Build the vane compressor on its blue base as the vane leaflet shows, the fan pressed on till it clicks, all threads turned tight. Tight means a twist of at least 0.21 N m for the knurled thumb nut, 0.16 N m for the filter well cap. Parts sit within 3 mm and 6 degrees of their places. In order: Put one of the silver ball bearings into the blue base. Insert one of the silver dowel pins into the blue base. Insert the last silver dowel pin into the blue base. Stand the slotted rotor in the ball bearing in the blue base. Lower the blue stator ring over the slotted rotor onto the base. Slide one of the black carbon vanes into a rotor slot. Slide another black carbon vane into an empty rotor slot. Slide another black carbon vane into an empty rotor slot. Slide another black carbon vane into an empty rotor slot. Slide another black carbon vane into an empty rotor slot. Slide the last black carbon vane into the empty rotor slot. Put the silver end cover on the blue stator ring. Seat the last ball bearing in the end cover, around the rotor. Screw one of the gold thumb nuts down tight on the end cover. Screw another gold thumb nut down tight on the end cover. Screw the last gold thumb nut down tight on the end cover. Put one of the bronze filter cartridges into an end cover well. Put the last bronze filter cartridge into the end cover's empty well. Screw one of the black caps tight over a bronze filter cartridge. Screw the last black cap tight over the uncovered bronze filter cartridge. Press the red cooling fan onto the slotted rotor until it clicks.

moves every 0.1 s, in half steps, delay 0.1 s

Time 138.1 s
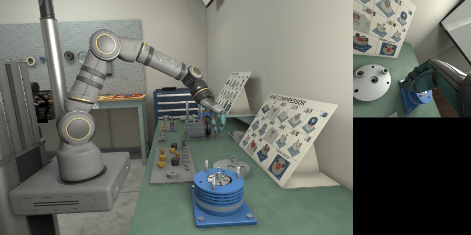C511 R534547423502600499559498419000t513531605i520545606m505544606e446474418

R465502389496592502500
R465502389497592503500
R465502389497590503500
R465504389499590501500
R466516393499586501500
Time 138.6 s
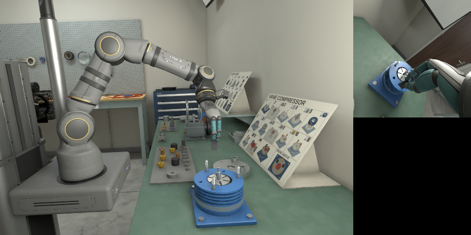C511 R528547402501600497503497400000t513531605i520545606m505544606e450476418

R469532405499580501500
R478552430499558501500e545528485
R488560458499534501500
R494546480
R498526493500504500500t499507498
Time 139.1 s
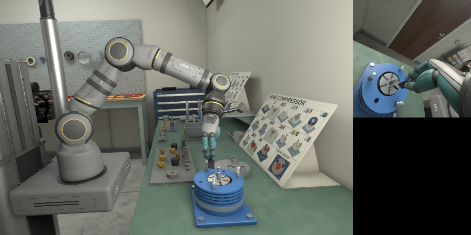C511 R522554385498600496454496411000t513531605i520545606m505544606e459481415

hold
R500502500
R500500500500500500500
hold
R500502500500498500500
R500508497503494500500
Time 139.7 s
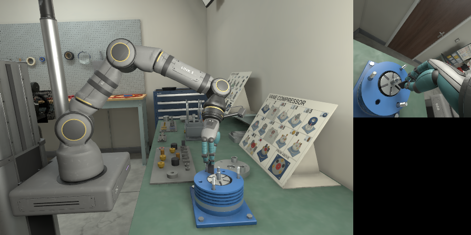C511 R522557384498600496453496412000t512531605i520544605m505544606e460482415

R500512497504492498500
R500514497507490498500
R500514497506492497500
R499514499
R499514499
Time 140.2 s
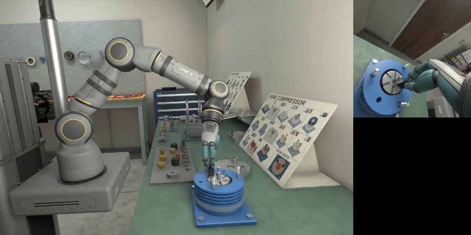C511 R522560384499600499457499409000t512531605i520544605m505544606e460481415

R500514500
R501512499
hold
hold
hold
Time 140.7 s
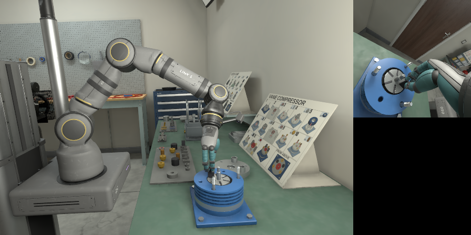C511 R522562384500600500458500409000t512531605i520544605m505544606e460482415

hold
R500512500
R500524500
R500532500
R501530499
R501520499
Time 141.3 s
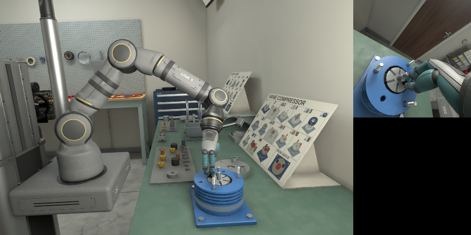C511 R522566384500600500458500409000t512531605i520544605m505544606e461483415

hold
hold
hold
Rt500504499i500499499m500498499
Rt501500500i500499500m500499500
Rt500499500i500501500m500501500
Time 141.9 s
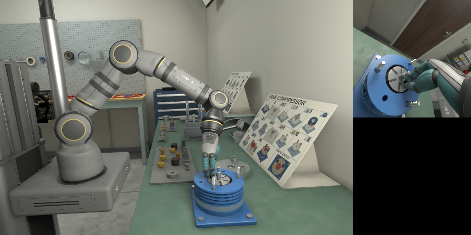C511 R522567384500600500458500409000t512531605i520544605m505544606e462483415

Rt500498500i500502500m500502500
Rt500497500i500503500m500503500
Rt500496500i500503500m500504500
Rt500493500i500506500m500508500
Ri500507500m500508500
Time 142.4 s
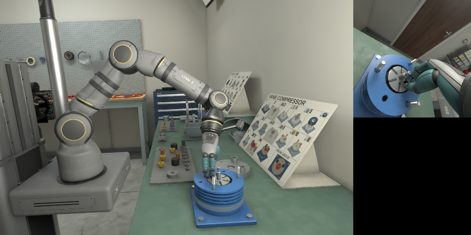C511 R522568384500600500458500409004t512530604i520547605m505546605e462484415

Rt501493500i500507500m500508500
Rm500505500
Ri500503500
Rt500501500i500501500m500501500
Rt500507499i500497499m500497499
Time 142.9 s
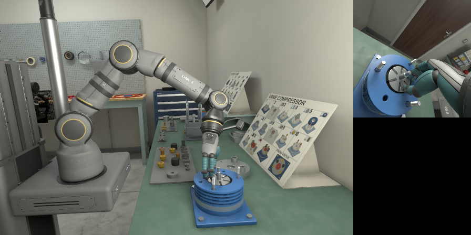C511 R522568384500600500458500409017t513524604i520554605m505554605e462484415

hold
hold
Ri500499500m500499500
R499496499
R500474503501496501500
R502450513501488501500
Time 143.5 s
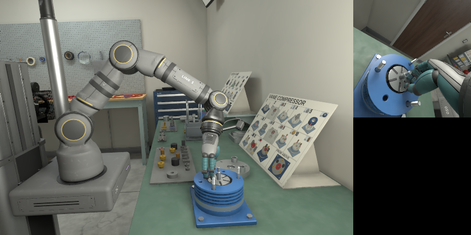C511 R522568384500600500458500409009t513530603i520551604m505551604e462484415

R508432544500464500500t500496501i500501501m500501501
R515432577500440500500
R520450607500416500500i500501501
R521472623500404500500
R523490630500398500500
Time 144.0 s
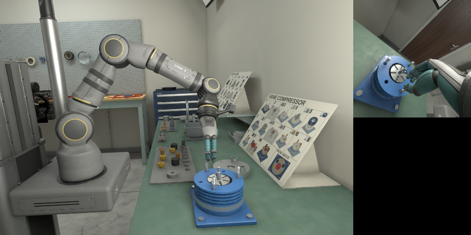C511 R524557394500600500485500401012t513527604i520552605m505552605e454478416

R525496634500396500500
R525498634500396500500
R522498634501394499500
R519500634501392499500
R516500634501390499500
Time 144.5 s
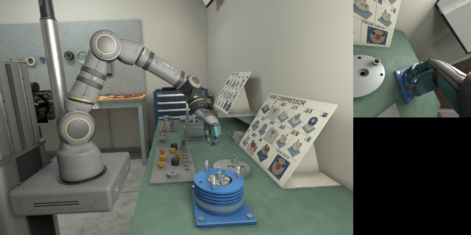C511 R529555422499600499556500417013t513527604i520552606m505552605e445474418

R509500633503390500500
R503500630503388500500
R495498627503386500500
R488498623503386500500
R478498619503386500500
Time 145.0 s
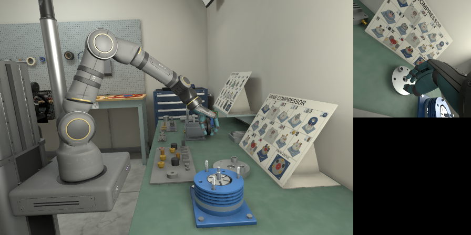C511 R530555447500600499597500475013t513527604i520552606m505552605e443473417

R470500615503386500500
R459500610503386500500
R450500605503386500500
R440498601503386500500
R432498598504386501500e579540451
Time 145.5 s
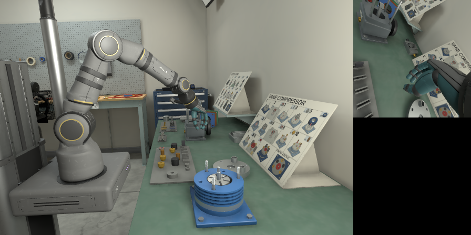C511 R523556474500600498579501561013t513527604i520552606m505552605e448474413

R429508595504388501500
R432526589503394503500
R445552572503412503500
R462574552503436503500
R477582527503462503500
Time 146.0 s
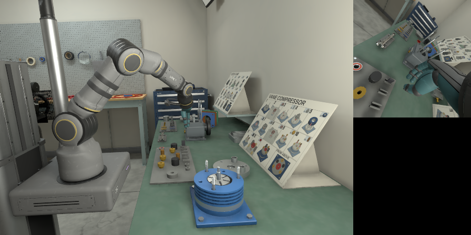C511 R509560494501600499514501599013t513527604i520552606m505552605e465485408

R488574513
R494550503
R499524501500498500500
R499508499
hold
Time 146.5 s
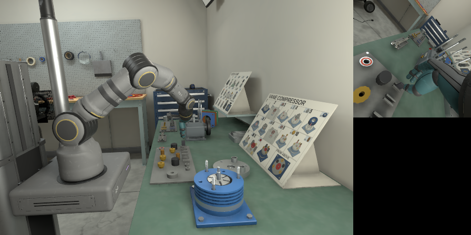C511 R506573498500600500497500600013t513527604i520552606m505552605e473494410

hold
hold
R503510497501500501500
R501522496503498500500
R501532496
R500530497
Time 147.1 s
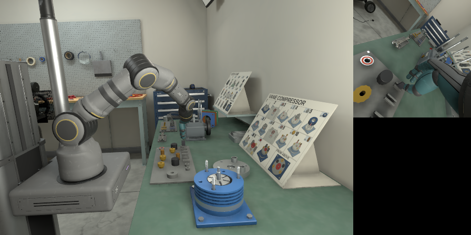C511 R506575497500600500497500600013t513527604i520552606m505552605e474495410

R499520499
R500510500
hold
hold
hold
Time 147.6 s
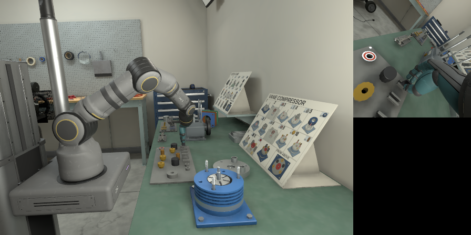C511 R506579497500600501496499600013t513527604i520552606m505552605e475497410

Rt500504501i500494500m500496501
hold
Rt500504500i500494500m500495500
Rt500506499i500493499m500494499
Rt500506500m500494500
Ri500496500m500495500
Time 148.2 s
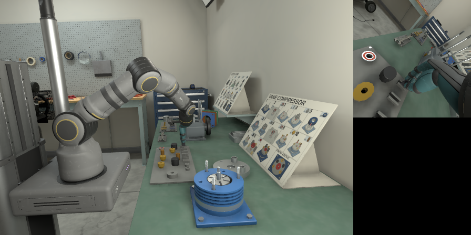C511 R506579497500600501496499600003t513531605i520546606m505547605e475497410

Rt500503499i499498499m500499499
Rt501506497i499497498m500499498
Ri499496498
Rt501511497i499494498m500494499
Rm500495499
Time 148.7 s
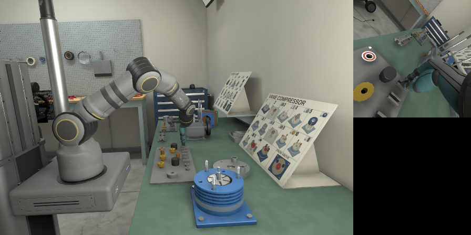C511 R506579497500600501496499600001t513531605i520543606m505545605e475497410

hold
hold
hold
R500476497
R500448497
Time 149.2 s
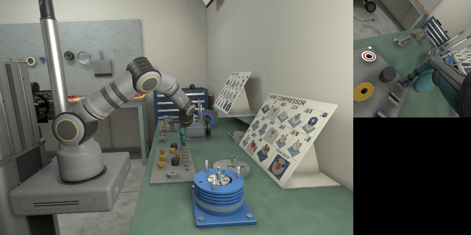C511 R506579497500600501496499600000t513531605i520543606m506543606e475497410

R500408497
R499382499
R500364500
R503360494499502501500
R516372477500516503500
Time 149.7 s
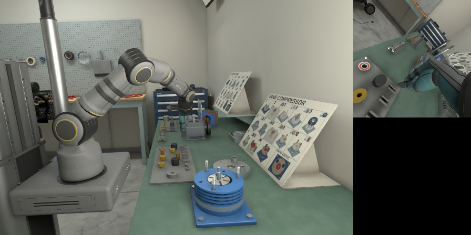C511 R506561497500600501496499600000t512531606i520542606m506544606e470490408

R533390451501532501500
R555426422501552501500
R570458401500566500500
R579484388500576500500
R582496382500580500500
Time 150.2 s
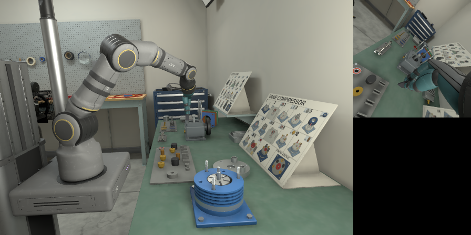C511 R513541487500600501521499598000t512531605i520542606m506544606e459480403

R582498382501580499500
R582500382501580499500t503512496i499497499
R582500382500580497500
R582500382499582499500
R576498379499584499500
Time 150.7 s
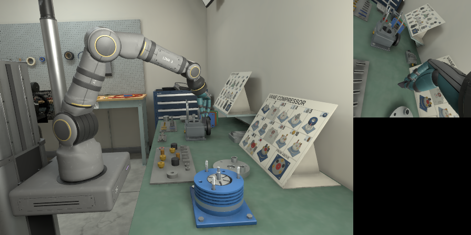C511 R530540463501600502571498571000t513531605i520543606m506544606e449474402

R570498377499584499500
R559498371500586497500
R548500366500588497500
R529500362499588499500
R512500360499588499500
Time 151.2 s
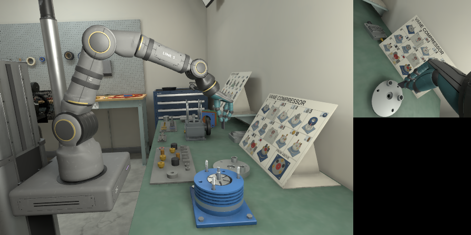C511 R544540437502600501598497518000t513531605i520543606m506544606e446473405

R489500360497586497500
R471498362497582497500
R449500368497576500500
R435500374497572500500
R425500379497568500500
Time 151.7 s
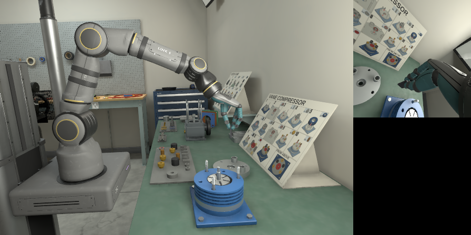C511 R542540409504600499591496459000t513531605i520543606m506544606e441471406

R422500382497566500500
R422506385497564500500
R427516391497560503500
R446548421497544503500
R468576453497526503500
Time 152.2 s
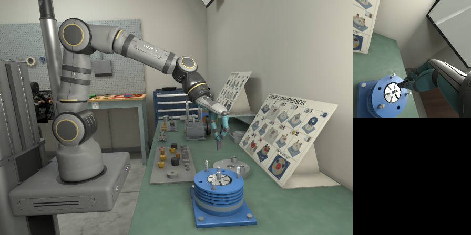C511 R527541384504600497562495422000t513531605i520543606m506544606e433469405

R488590480499512501500
R497582494
R499556499
hold
hold
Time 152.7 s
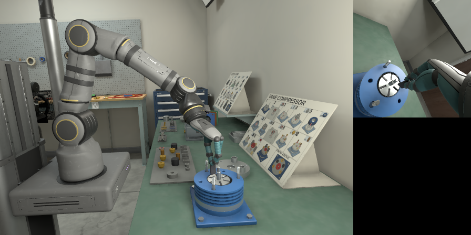C511 R522556378502600496552495415000t513531605i520543606m506544606e438470404

hold
hold
R501504499500502503500
R501510499503506506500
R504516498503508508500
R504516498504508507500
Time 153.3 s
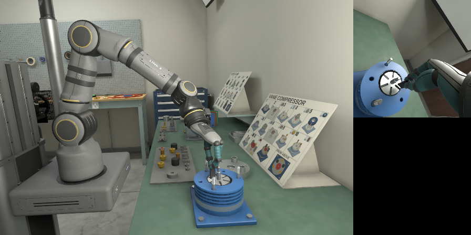C511 R522558378500600497551497414000t513531605i520543606m506544606e439471404

R501516499502506504500
R501514499
R499514499
R500514500
hold
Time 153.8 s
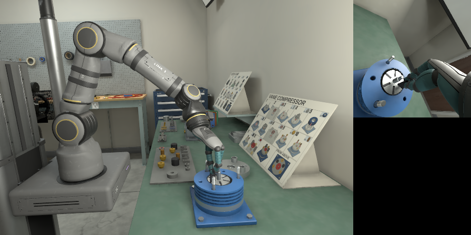C511 R522561378498600498548499412000t513531605i520543606m506544606e443472404

hold
hold
R501500499
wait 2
R501512499
R500524500501500501500
R500532500
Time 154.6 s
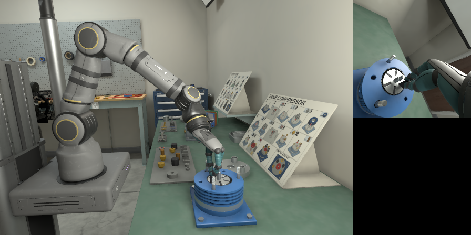C511 R523563378498600498548499412000t513531605i520543606m506544606e444472404

R500530500
R501520499
hold
hold
hold
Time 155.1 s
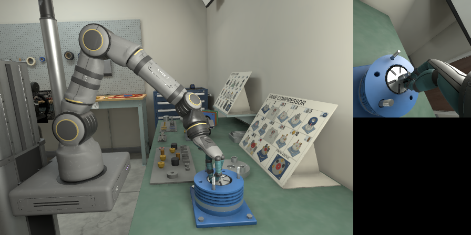C511 R522567378497600498548500412000t513532605i520543606m506544606e447473404

Rt501506499i500498500m499497499
Rt500501500i500501500m500499500
Rt500499500m500501500
Rt500498499i499501500m500502499
Rt500497499i500502500m500503499
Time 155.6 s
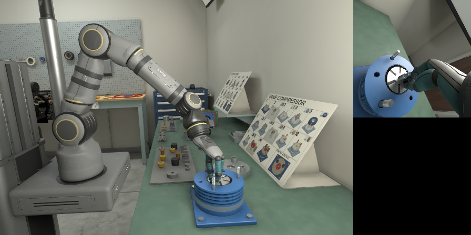C511 R523567378498600498548500412001t513531605i521545606m506545606e447473404

Rt500496500i500503500m500503500
R500504500t500493500i500511500m500506500
Ri500511500
Rt500493500i500510499
Ri499507499
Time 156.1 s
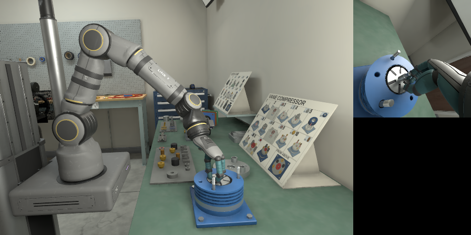C511 R523568378498600498548500412013t513526604i520552605m506551605e447473404

hold
Rt501500500i500502500m499500500
Rt501506499i500498500m500498499
Rt501507499i500496500
Rm500498499
hold
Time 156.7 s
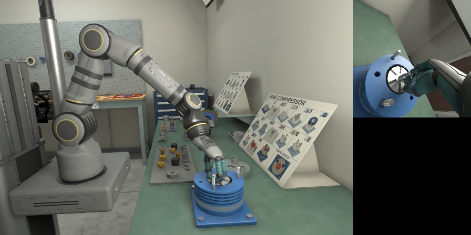C511 R523568378497600498548500412013t513527604i520555605m506550604e447473404

R501498499
R507476501
R518450504501500501500
R554438510504500501500t499495501i500503501m500504501e510504490
R588446520509498503500t499486501i501510501m500513501
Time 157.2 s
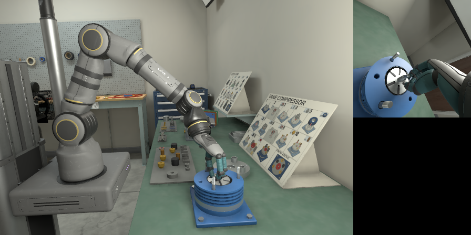C511 R524565378497600498548500412007t514531603i519553604m505549604e446473404

R615466532511498505500t499481501i501514501m500518501
R626484551516496507500t502483500m500515500
R611496572519494509500t501490500i500507500m500509500
R592500595523492511500
R568502614527492512500t500499500
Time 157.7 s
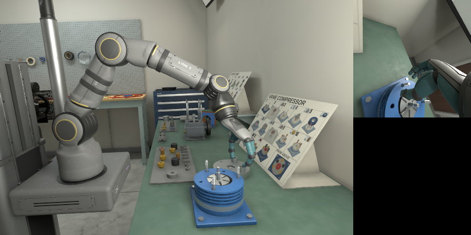C511 R544557386493600506549509413043t513512604i520567606m505567605e459480402

R551504626530490512500
R537518626529490513500
R528536618527492512500
R521562597520494511500
R514580569516496507500
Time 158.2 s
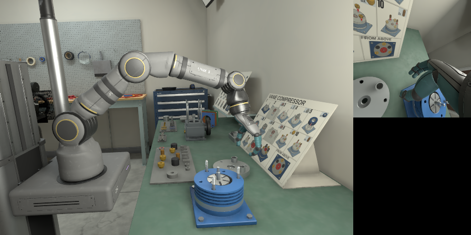C511 R555560412482595524552530420045t512510604i520568606m505568605e472492406

R508586541
R503578520
R502552507503500500500
hold
hold
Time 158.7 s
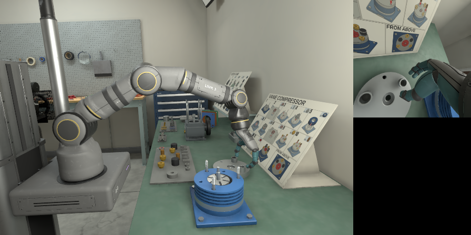C511 R557575422479593530553537424045t512510604i520568606m505568605e477500409

hold
hold
R499510499
R499522499500498500500
R499532499
R500534500
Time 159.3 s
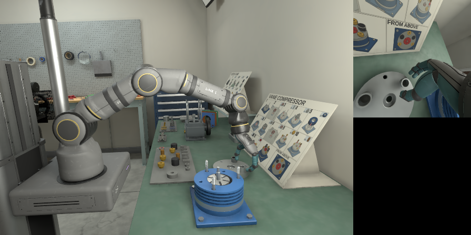C511 R557578422479593531553537424045t512510604i520568606m505568605e478501408

R500534500
R501530499
R500520497
R500510497
hold
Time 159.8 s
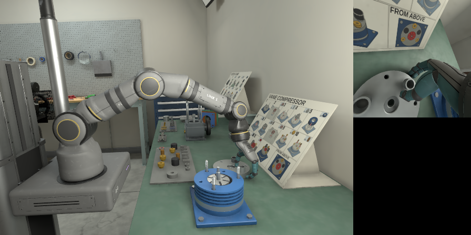C511 R557584422478593531553537424045t512510604i520568606m505568605e479503409

hold
Rt500503500i500497500m500497500
Rt500506500i500495500m500495500
hold
Rt500505500i500494500m500495500
Rt500504500i500494500m500495500
Ri500494500m500495500
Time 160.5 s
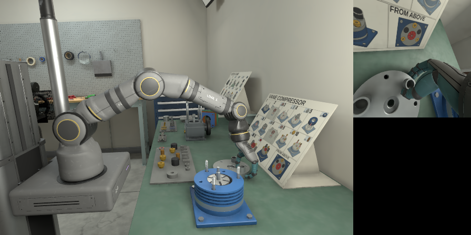C511 R557585422479593531553537424036t513515604i520564606m505564605e479504409

Rt500499500i500494500m500495500
Rt500499500i500498499m501500500
Rt501509499i499495499m500497499
Rt502520495i499491497m500493497
Rt502526493i498488497m499489496
Rt502523493
Rt502523493i498487497m499488496
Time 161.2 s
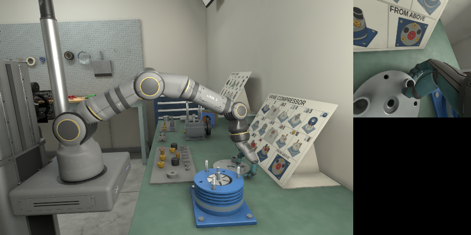C511 R557585422479593531553537424028t513518604i520558605m506559605e479503409

hold
hold
hold
R499478499e498494490
R499452499
R498420496
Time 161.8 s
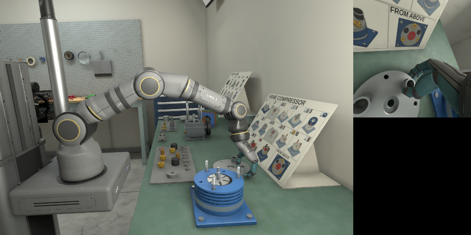C511 R557585422479593530554537424027t512519604i520558606m505559605e479503409

R496396490
R491382478
R485382464
R476394444503502503500
R467410427
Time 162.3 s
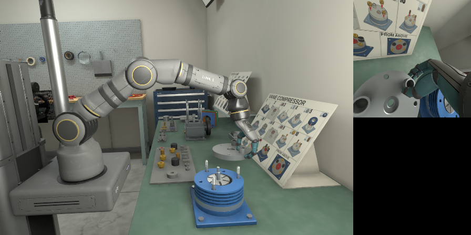C511 R556563418479593530554536424027t513519604i520558606m505559605e474495406

R461432413
R458448402
R455468396
R453480392
R452490391503502503500
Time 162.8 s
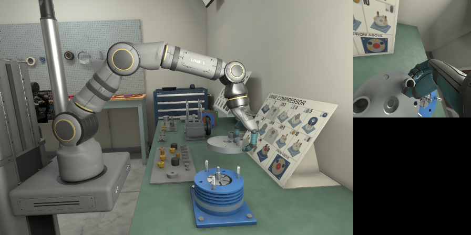C511 R548552400479593530553537423027t513519604i520558606m505559605e465485400

R452494391
R452496391
R452496394501502501500
R458500408
R467504427
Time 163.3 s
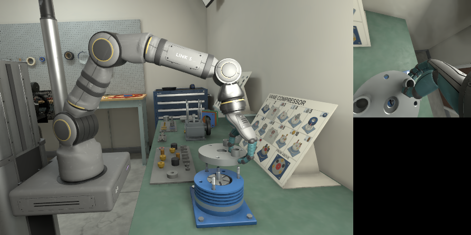C511 R538552377479593531552537423027t513519604i520558606m505559605e457480393

R481504457
hold
hold
R500496497
R499496499503500503500
